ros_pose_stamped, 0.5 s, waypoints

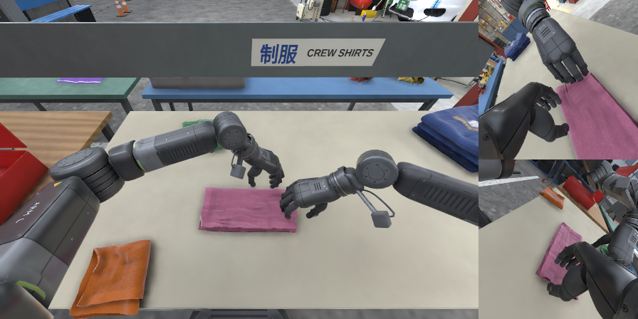R 333 -168 865, 0 6 -100, 3 100 6, 43, tips 15 18 124, 21 76 125, 4 76 125, -13 76 122, -28 78 109. L 426 -74 879, 0 5 -100, -3 100 5, 43, tips 15 -18 124, 21 -76 125, 4 -76 125, -12 -76 122, -27 -78 109. Base. Head 0 45. Camera 103 -2 1356, 66 0 -75, 0 -100 0
right_pose: {position: {x: 0.3335, y: -0.1680, z: 0.8648}, orientation: {x: -0.016, y: -0.999, z: -0.030, w: 0.003}}
right_gripper: {position: 0.0434}
right_thumb: {thumb_x: 0.0155, thumb_y: 0.0176, thumb_z: 0.1243}
right_index: {index_x: 0.0214, index_y: 0.0758, index_z: 0.1254}
right_middle: {middle_x: 0.0042, middle_y: 0.0762, middle_z: 0.1252}
right_ring: {ring_x: -0.0125, ring_y: 0.0758, ring_z: 0.1217}
right_little: {little_x: -0.0277, little_y: 0.0780, little_z: 0.1091}
left_pose: {position: {x: 0.4260, y: -0.0741, z: 0.8785}, orientation: {x: 0.015, y: -1.000, z: -0.023, w: 0.002}}
left_gripper: {position: 0.0432}
left_thumb: {thumb_x: 0.0148, thumb_y: -0.0177, thumb_z: 0.1242}
left_index: {index_x: 0.0211, index_y: -0.0759, index_z: 0.1250}
left_middle: {middle_x: 0.0043, middle_y: -0.0760, middle_z: 0.1249}
left_ring: {ring_x: -0.0122, ring_y: -0.0762, ring_z: 0.1218}
left_little: {little_x: -0.0272, little_y: -0.0782, little_z: 0.1094}
base: {forward: 0.0000, left: 0.0000, turn_left: 0.000}
head: {pan: 0.000, tilt: 0.786}

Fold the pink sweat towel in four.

right_pose: {position: {x: 0.3323, y: -0.1506, z: 0.8435}, orientation: {x: -0.001, y: -0.999, z: -0.038, w: 0.002}}
right_gripper: {position: 0.0433}
right_thumb: {thumb_x: 0.0153, thumb_y: 0.0171, thumb_z: 0.1244}
right_index: {index_x: 0.0214, index_y: 0.0759, index_z: 0.1253}
right_middle: {middle_x: 0.0036, middle_y: 0.0759, middle_z: 0.1258}
right_ring: {ring_x: -0.0125, ring_y: 0.0759, ring_z: 0.1217}
right_little: {little_x: -0.0279, little_y: 0.0774, little_z: 0.1093}
left_pose: {position: {x: 0.4295, y: -0.1580, z: 0.8435}, orientation: {x: -0.002, y: -1.000, z: -0.020, w: 0.002}}
left_gripper: {position: 0.0429}
left_index: {index_x: 0.0211, index_y: -0.0760, index_z: 0.1249}
left_ring: {ring_x: -0.0121, ring_y: -0.0762, ring_z: 0.1217}
left_little: {little_x: -0.0271, little_y: -0.0777, little_z: 0.1095}
base: {forward: 0.0002, left: 0.0000, turn_left: 0.000}
